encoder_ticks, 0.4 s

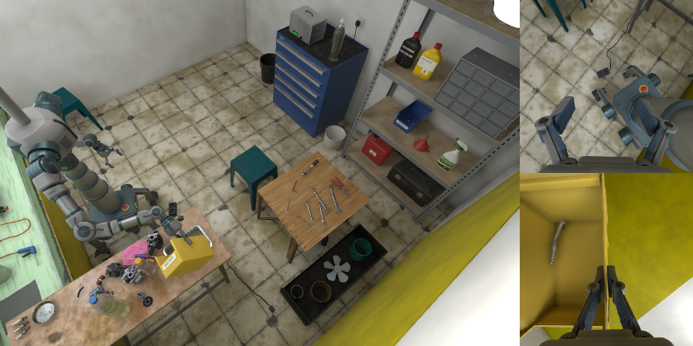R joints 26 57 -24 80 -5 -65 124, 556 -689 927, 48 -78 -40, 76 14 64, 2. L joints -47 2 -10 134 8 -60 148, 187 122 713, 40 -28 -87, -59 -80 -1, 96. Torso joints 379. Base. Camera 734 -1247 2302, 18 51 -84, 94 -33 0
2345,2698,1773,2964,1996,1306,3455,2,1515,2068,1929,3575,2138,1362,3730,96,379,0,0,2048

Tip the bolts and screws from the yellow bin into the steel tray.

2299,2675,1745,3032,1822,1239,3529,0,1515,2069,1930,3574,2139,1362,3730,96,379,0,0,2048
